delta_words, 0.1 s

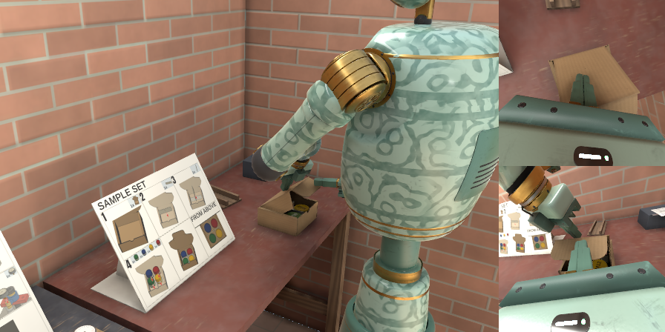R 232 622 1429, -94 10 33, 33 0 94, 0. L 127 645 1444, -23 88 41, 86 -1 50, 0. Base. Camera 784, 1 37 93, 100 -1 0

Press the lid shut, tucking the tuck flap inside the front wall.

R left 1 down 2 away 1 open 1 L right 0 open 5 B500500500
